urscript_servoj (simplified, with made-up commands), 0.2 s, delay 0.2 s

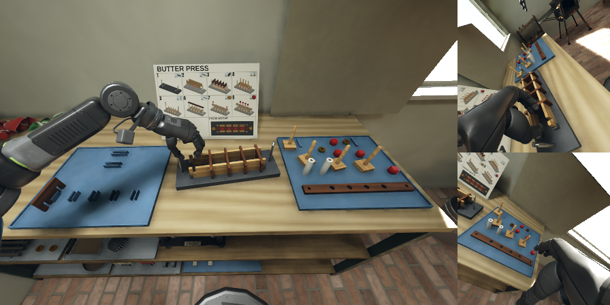R joints 4 82 48 119 88 -98 23, 369 -435 259, 0 0 -100, 100 0 0, 96, tips 15 -12 123, 21 106 124, 4 106 125, -13 107 122, -28 104 102. L joints 84 54 -64 104 101 -70 -27, 490 168 129, 4 -3 -100, -29 96 -4, 27, tips 15 -26 125, 23 -68 125, 7 -67 126, -10 -40 65, -21 -39 60. Torso joints 193. Base. Head 6 37. Camera 153 8 498, 69 8 -72, 10 -99 -2
right: servoj([0.0684, 1.4265, 0.8341, 2.0831, 1.5287, -1.7128, 0.4086])
right: rq_move(0)
right: set_thumb([0.015, -0.012, 0.123])
right: set_index([0.021, 0.106, 0.124])
right: set_middle([0.004, 0.106, 0.125])
right: set_ring([-0.013, 0.107, 0.122])
right: set_little([-0.028, 0.104, 0.102])
left: servoj([1.4584, 0.9500, -1.1108, 1.8233, 1.7578, -1.2150, -0.4775])
left: rq_move(184)
left: set_thumb([0.015, -0.026, 0.125])
left: set_index([0.023, -0.068, 0.125])
left: set_middle([0.007, -0.067, 0.126])
left: set_ring([-0.010, -0.040, 0.065])
left: set_little([-0.021, -0.039, 0.060])
set_torso([0.193])
set_base([0.000, 0.000, 0.0000])
set_head([0.1002, 0.6484])

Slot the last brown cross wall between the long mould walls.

right: servoj([0.0706, 1.4298, 0.8361, 2.0804, 1.5314, -1.7142, 0.4081])
left: servoj([1.4051, 1.2859, -1.0640, 2.0138, 1.8856, -1.1736, -0.6833])
set_torso([0.191])
set_base([0.000, 0.000, -0.0001])
